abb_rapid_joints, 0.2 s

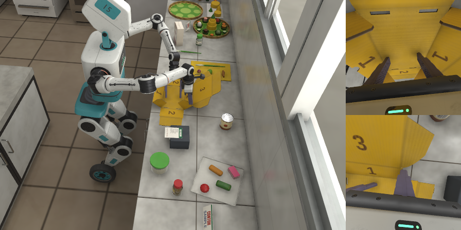R joints 110 18 -115 75 -75 73 -125, 580 -110 81, 17 -1 -99, -5 -100 0, 0. L joints 99 33 -115 100 114 -38 147, 467 0 19, 5 -58 -81, 100 8 0, 84. Torso joints 272. Base. Camera 478 -1505 1434, 0 69 -73, 100 6 5
T_ROB_R: MoveAbsJ [109.6,18.5,-114.7,75.2,-75.0,72.6,-124.7], vmax, fine, tool0;
T_ROB_R: g_MoveTo 0.0;
T_ROB_L: MoveAbsJ [99.5,33.2,-114.7,100.4,114.5,-37.6,146.9], vmax, fine, tool0;
T_ROB_L: g_MoveTo 84.1;
Set_torso [272.3];
Set_base [0.0,0.0,0.0];

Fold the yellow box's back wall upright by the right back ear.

T_ROB_R: MoveAbsJ [112.4,21.2,-114.9,84.1,-76.4,71.9,-118.9], vmax, fine, tool0;
T_ROB_L: MoveAbsJ [99.0,32.5,-115.6,100.1,113.5,-36.8,147.6], vmax, fine, tool0;
Set_base [0.1,0.0,0.0];
